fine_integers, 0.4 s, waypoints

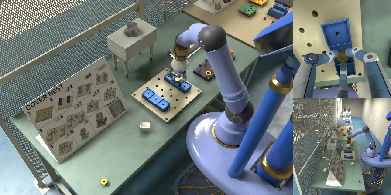R 443 -93 57, 0 1 -100, -66 -75 -1, 19, tips 0 -18 146, 17 6 146, -12 11 145. Base. Camera -164 778 1146, 45 -47 -76, -72 -69 0
44255,-9305,5684,-29268,11134,88,1907,0,-1758,14602,1742,563,14597,-1240,1121,14534,0,0,0

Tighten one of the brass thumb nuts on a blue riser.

44271,-9398,5705,-26984,15998,123,432,0,679,13193,-1615,-428,12357,1167,-1052,12424,-11,20,9
